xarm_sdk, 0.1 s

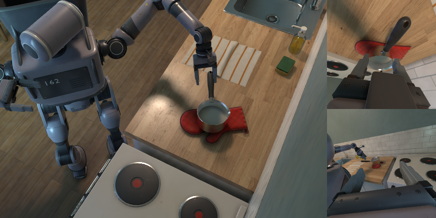R 297 -98 339, 36 93 -7, 93 -36 -1, 94. L 290 596 154, 43 0 -90, 21 97 9, 66. Camera 1129 151 1362, -52 15 -84, 29 96 -1
right.set_servo_cartesian([297.5, -98.5, 339.2, -175.7, -85.9, 64.4])
right.set_gripper_position(850)
left.set_servo_cartesian([289.6, 595.8, 153.6, 174.1, 24.7, 165.4])
left.set_gripper_position(601)

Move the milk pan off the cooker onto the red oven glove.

right.set_servo_cartesian([297.5, -98.8, 339.2, -175.7, -85.9, 64.4])
left.set_servo_cartesian([278.9, 582.4, 174.7, 171.0, 22.5, 165.7])
